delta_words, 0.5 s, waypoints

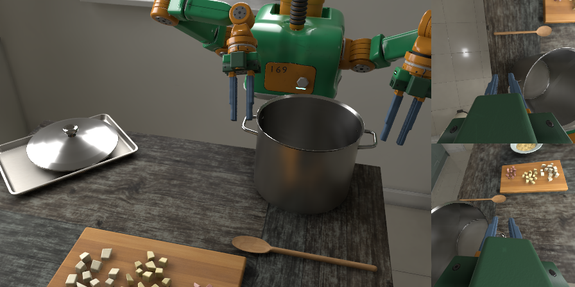R 59 509 829, -1 74 -67, -95 20 24, 24. L 368 508 743, -21 95 -22, -96 -16 24, 23. Camera 720, 0 58 82, 100 0 0

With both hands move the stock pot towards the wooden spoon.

R right 2 away 48 tipaway 7 ccw 2 tipright 1 L right 1 up 6 away 53 tipaway 0
